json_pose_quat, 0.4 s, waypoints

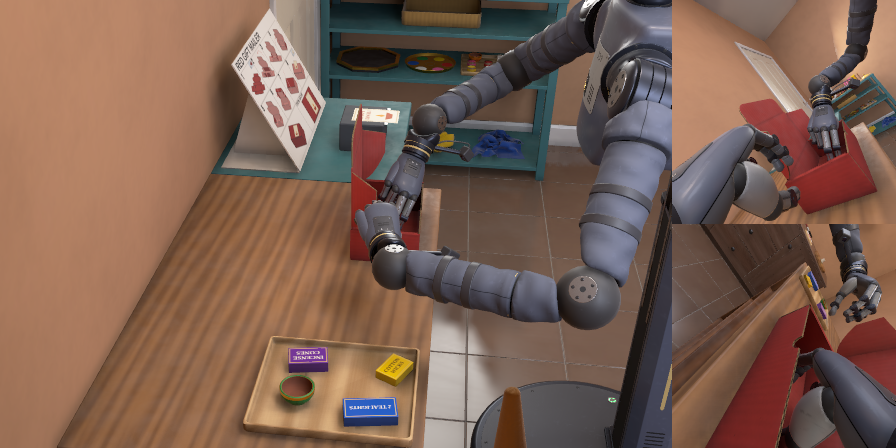R 475 -58 818, 38 5 -92, -2 100 5, 65, tips 11 8 124, 22 87 125, 6 89 126, -10 41 65, -21 39 58. L 483 149 908, 18 -69 -70, -19 68 -71, 26, tips 15 -26 124, 24 -67 125, 6 -68 125, -10 -41 66, -21 -39 60. Base. Camera 360 1552 1763, 13 -85 -51, -99 -15 0
{"right": {"position": [0.475, -0.058, 0.818], "rotation": [0.194, -0.003, 0.981, 0.027], "gripper": 0.065, "thumb": [0.011, 0.008, 0.124], "index": [0.022, 0.087, 0.125], "middle": [0.006, 0.089, 0.126], "ring": [-0.010, 0.041, 0.065], "little": [-0.021, 0.039, 0.058]}, "left": {"position": [0.483, 0.149, 0.908], "rotation": [0.049, -0.122, 0.915, -0.382], "gripper": 0.026, "thumb": [0.015, -0.026, 0.124], "index": [0.024, -0.067, 0.125], "middle": [0.006, -0.068, 0.125], "ring": [-0.010, -0.041, 0.066], "little": [-0.021, -0.039, 0.060]}, "base": [0.000, 0.000, 0.000]}

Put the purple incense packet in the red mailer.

{"right": {"position": [0.473, -0.061, 0.828], "rotation": [0.189, -0.002, 0.982, 0.019], "gripper": 0.069, "thumb": [0.015, 0.004, 0.124], "index": [0.024, 0.089, 0.126], "ring": [-0.010, 0.041, 0.064]}, "left": {"position": [0.493, 0.172, 0.905], "rotation": [0.044, -0.120, 0.927, -0.353], "gripper": 0.039, "thumb": [0.015, -0.017, 0.124], "index": [0.024, -0.077, 0.125], "middle": [0.006, -0.077, 0.125]}}
